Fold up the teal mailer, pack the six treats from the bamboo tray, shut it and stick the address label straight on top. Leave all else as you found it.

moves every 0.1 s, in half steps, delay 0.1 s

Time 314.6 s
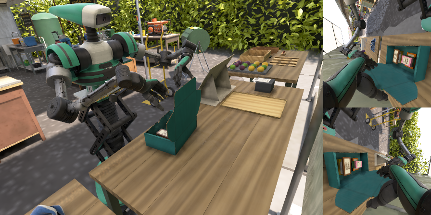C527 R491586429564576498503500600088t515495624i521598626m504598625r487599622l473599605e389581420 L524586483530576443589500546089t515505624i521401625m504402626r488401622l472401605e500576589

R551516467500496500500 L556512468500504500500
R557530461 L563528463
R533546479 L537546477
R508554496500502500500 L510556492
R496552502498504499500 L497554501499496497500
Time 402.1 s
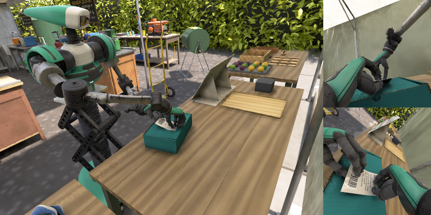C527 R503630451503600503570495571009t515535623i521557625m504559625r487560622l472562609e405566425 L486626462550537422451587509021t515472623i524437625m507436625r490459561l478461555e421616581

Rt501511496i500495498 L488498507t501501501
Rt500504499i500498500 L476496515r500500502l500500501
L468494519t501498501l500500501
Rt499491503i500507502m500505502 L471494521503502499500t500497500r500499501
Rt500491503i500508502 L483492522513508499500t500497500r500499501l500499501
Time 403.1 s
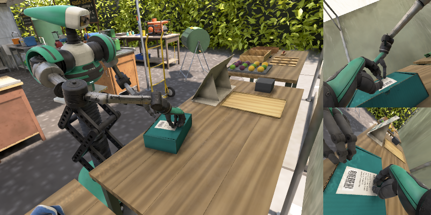C527 R503630451504600504570495571009t515537624i521561626m504560625r487560622l472562609e405566425 L479622473539555426457582538021t515471624i524436625m507435625r490460566l478461559e418613596

Rt500492502i501502500 L506488516524518497500
Rt500492502 L507492522528518497500
Rt499492502i501501500 L510492521532520500500
Rt499491502i500497499 L517492521532518502500
L524496518528514505500
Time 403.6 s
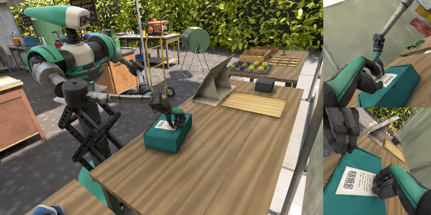C527 R503630452504600504570495571011t515536624i522562626m504560625r487560622l472562609e405566425 L481620478528572437468569564021t515471624i524436625m507435625r490460566l478461560e447589607

L528500512523510506500e565406500
Rt499491502 L532502507520506506500e561406485
L534502503519504508500e558398474
Rt499490502 L537502503519504508500e555390465
L540502505520504509500e547386455
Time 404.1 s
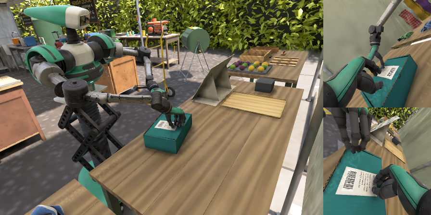C527 R503630452504600504570495571010t515535624i522560625m504560625r487560622l472562609e405566426 L488621481521583448469556577021t515471624i524436625m507435625r490460566l478461560e460569604

L543502505520504509500e537390448
L544512506522502507500e526414447
L539532507520502506500e517448449
L527538503514502505500e512478457
L512536501
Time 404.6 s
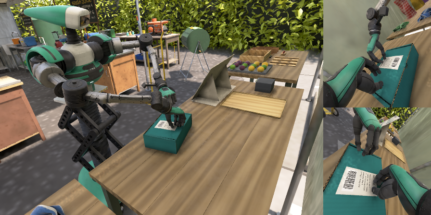C527 R503630452504600504570495571011t515534624i522560625m504560625r487560622l472562609e405566425 L498626483514592463468539586021t515471624i524436625m507435625r490460566l478461560e468546592

L503524499
L498512499
hold
L499510497502500501500t499503501
Rt500492501
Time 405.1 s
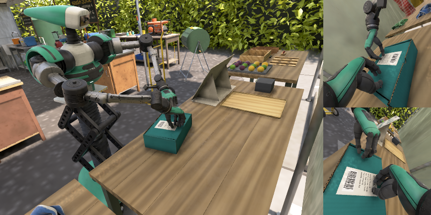C527 R503630452504600504570495571012t514533625i522560625m504560625r487560622l472562609e405566426 L499629483513593465467537587018t515468624i524436625m507435625r490460566l478461560e469546589

Lt499504501
R491510499500502500500 Lt499505501
R478510507500510500500 Lt499506501
R468510512500514500500t501494501e466486460
R464510514502516501500t503495501 Lt499506501
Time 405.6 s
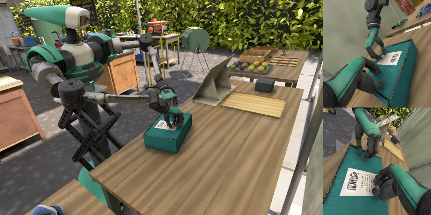C527 R500630453505600503574495568015t512531624i522560625m504560625r487560622l472562609e402566423 L499629483513593465467537587019t515469624i524436625m507435625r490460566l478461560e469546588

R463510516502516501500t504497501 Lt499506501
R463510516502516501500t504498501 Lt499506502
R463510516501516503500t504499501 Lt499507502
R464510517501516503500t505499501
R464510517502516501500
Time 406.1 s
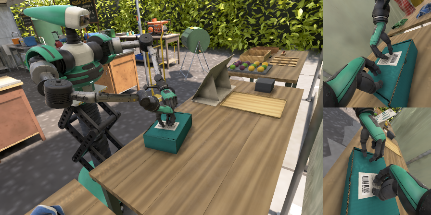C527 R491631457505600502583495556014t514532625i522560625m504560625r487560622l472562609e394561414 L499629483513593465467537587019t515469624i524436625m507435625r490460566l478461560e469546588

R463510519502514501500t504499501 Lt499508501
R464510517502514501500e480484484
R464510517502514501500e483486486
R471510514502512501500e485494490 Lt499508502
Lt499509502
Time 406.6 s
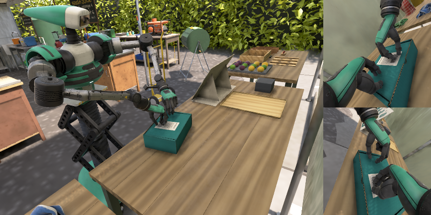C527 R482631462505600502589494545011t516535625i522560625m504560625r487560622l472562609e389556410 L499629483513593465467537587020t515470624i524436625m507435625r490460566l478461560e469546588

hold
Rt501496501
Lt498509502
R492488494t501495501i499501500m500501500r500501500l500501500 L497492505t498510502i500499500m500499500
R482454488499498502500t500494500 L497460515t498511501e494458516
R471438475t499496499i500503500m500503500r500504500l500504500 L494442530498502499500t499509500i500497500m500497500e488444528
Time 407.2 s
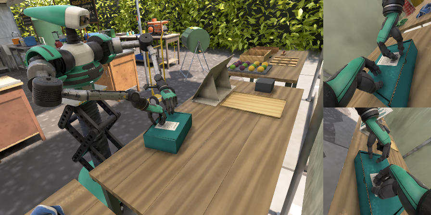C527 R480629461505600502590495543015t517531625i521560625m504560625r487560622l472562609e386554408 L499627484513593465467537587027t514477626i524435625m507435625r490460566l478461560e469542590

R454454464499496502500t498499499m500503500 L490456551498504499500t501498499e481464550
R446474459499494502500t498498500i500505500m500505500r500505500l500505500 L486476563498506499500t502497499i500495500m500496500
R444482458501492503500 L487484566498506499500
R445484456501494503500t500496500i500505500m500505500r500505500l500505500 L490486565499506502500t501501499i500495500m500495500
R446484454499494504500 L490486565499506502500
